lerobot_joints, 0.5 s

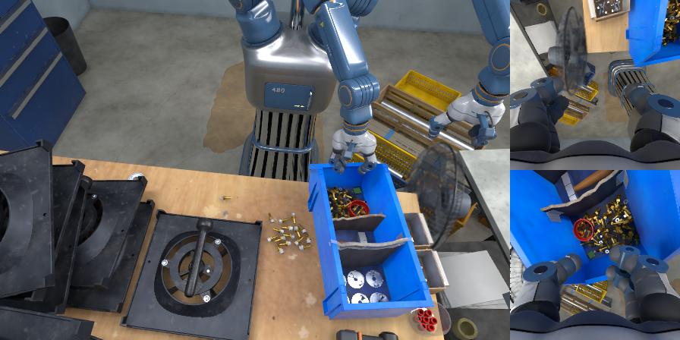R joints -46 70 -24 66 7 39 140, 565 186 177, 28 16 -95, -30 -92 -24, 32, tips 0 -28 116, 15 26 117, -15 26 117. L joints 18 34 -1 69 -19 71 76, 526 408 299, 0 0 -100, 0 -100 0, 75, tips 0 50 116, 15 -48 118, -15 -48 118. Torso joints 230. Camera 1078 -18 879, -55 -7 -83, -12 99 0
{"right_j1.pos": -46.0, "right_j2.pos": 70.2, "right_j3.pos": -24.2, "right_j4.pos": 66.0, "right_j5.pos": 7.4, "right_j6.pos": 39.0, "right_j7.pos": 139.6, "right_grip.pos": 28, "right_thumb_x.pos": 0.0, "right_thumb_y.pos": -28.2, "right_thumb_z.pos": 115.9, "right_index_x.pos": 15.3, "right_index_y.pos": 26.4, "right_index_z.pos": 117.2, "right_middle_x.pos": -15.3, "right_middle_y.pos": 26.4, "right_middle_z.pos": 117.2, "left_j1.pos": 17.7, "left_j2.pos": 33.8, "left_j3.pos": -1.4, "left_j4.pos": 69.0, "left_j5.pos": -19.2, "left_j6.pos": 71.5, "left_j7.pos": 76.4, "left_grip.pos": 65, "left_thumb_x.pos": 0.0, "left_thumb_y.pos": 49.6, "left_thumb_z.pos": 115.9, "left_index_x.pos": 15.2, "left_index_y.pos": -47.9, "left_index_z.pos": 117.5, "left_middle_x.pos": -15.2, "left_middle_y.pos": -47.9, "left_middle_z.pos": 117.5, "t1.pos": 230.2}

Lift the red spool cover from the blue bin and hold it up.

{"right_j1.pos": -41.7, "right_j2.pos": 82.2, "right_j3.pos": -23.7, "right_j4.pos": 54.6, "right_j5.pos": 8.5, "right_j6.pos": 37.5, "right_j7.pos": 139.8, "right_grip.pos": 28, "right_thumb_x.pos": 0.0, "right_thumb_y.pos": -27.4, "right_thumb_z.pos": 115.6, "right_index_x.pos": 15.3, "right_index_y.pos": 27.0, "right_index_z.pos": 117.6, "right_middle_x.pos": -15.3, "right_middle_y.pos": 26.9, "right_middle_z.pos": 117.5, "left_j1.pos": 17.7, "left_j2.pos": 33.8, "left_j3.pos": -1.4, "left_j4.pos": 68.9, "left_j5.pos": -19.2, "left_j6.pos": 71.5, "left_j7.pos": 76.4, "left_grip.pos": 66, "left_thumb_x.pos": 0.0, "left_thumb_y.pos": 49.9, "left_thumb_z.pos": 115.9, "left_index_x.pos": 15.2, "left_index_y.pos": -49.0, "left_index_z.pos": 117.3, "left_middle_x.pos": -15.2, "left_middle_y.pos": -49.0, "left_middle_z.pos": 117.3, "t1.pos": 230.2}
